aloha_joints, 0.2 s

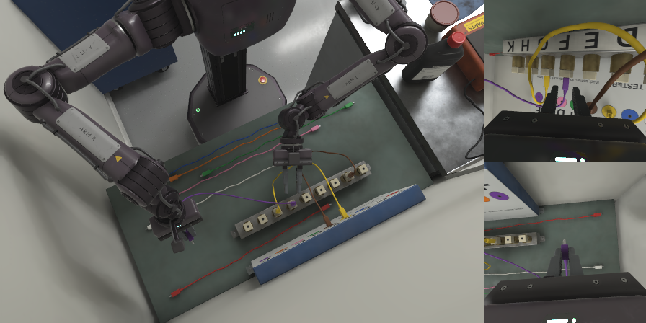R joints 128 72 -124 105 -70 0 -58, 530 -382 229, 37 0 -93, 0 -100 0, 12. L joints 79 20 -130 104 38 -58 81, 539 -66 115, 86 -39 -31, 41 91 0, 26. Torso joints 735. Base. Camera 602 -259 1143, -19 9 -98, 44 90 0
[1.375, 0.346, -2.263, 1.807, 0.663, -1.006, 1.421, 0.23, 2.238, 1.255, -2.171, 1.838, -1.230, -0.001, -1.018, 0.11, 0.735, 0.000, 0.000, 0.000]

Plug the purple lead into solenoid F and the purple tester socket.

[1.385, 0.436, -2.228, 1.946, 0.626, -1.027, 1.343, 0.23, 2.235, 1.250, -2.171, 1.842, -1.228, -0.003, -1.009, 0.00, 0.735, 0.000, 0.000, 0.000]
